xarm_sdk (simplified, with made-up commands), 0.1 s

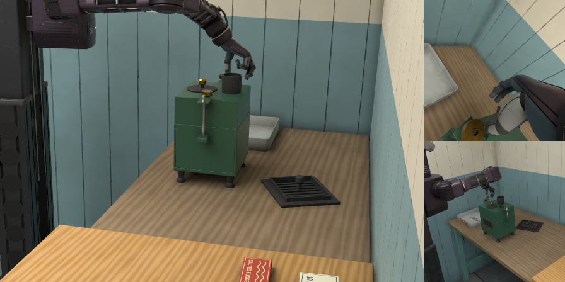R 563 -3 274, 0 0 -100, 99 10 0, 40, tips 8 13 104, 20 66 105, 5 66 106, -9 34 55, -18 32 49. Base. Camera 517 -1966 683, -1 95 -30, 100 2 3
arm.set_servo_cartesian([562.6, -3.3, 274.3, -179.9, 0.0, 95.7])
arm.set_gripper_position(420)
arm.move_thumb(8.0, 13.2, 104.4)
arm.move_index(20.2, 65.6, 105.3)
arm.move_middle(5.3, 65.7, 105.6)
arm.move_ring(-8.8, 34.3, 55.1)
arm.move_little(-18.3, 32.2, 49.5)
base.move(0.0, 0.0, 0.0)

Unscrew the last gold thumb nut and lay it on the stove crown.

arm.set_servo_cartesian([559.0, 14.6, 274.6, -180.1, -0.1, 95.7])
arm.set_gripper_position(373)
arm.move_thumb(15.0, 18.2, 104.4)
arm.move_index(20.4, 65.6, 105.3)
arm.move_middle(5.3, 66.4, 105.6)
arm.move_ring(-8.8, 34.4, 55.3)
arm.move_little(-18.0, 32.2, 49.5)
base.move(-0.1, 0.1, 0.0)
